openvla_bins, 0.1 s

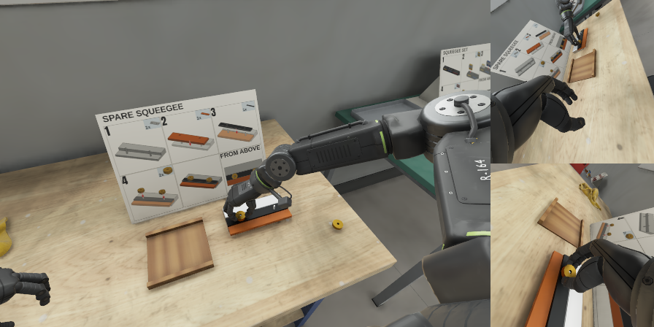R -11 139 595, 0 73 68, -100 6 -7, 19, tips 13 24 104, 20 55 105, 6 57 105, -8 34 53, -18 33 48. L -353 236 352, 0 73 68, -57 56 -60, 34, tips 12 -16 104, 20 -62 105, 5 -62 105, -8 -34 56, -18 -33 50. Base. Head -20 43. Camera 1424, 0 -73 -68

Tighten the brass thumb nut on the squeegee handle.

128 128 128 128 135 134 12 128 128 128 128 128 128 128 129 128 128 128 127 128 128 127 128 128 128 128 128 128 106 128 128 128 128 128 128 128 128 128 128 128 128 128 128 128 128 128 128 128 128
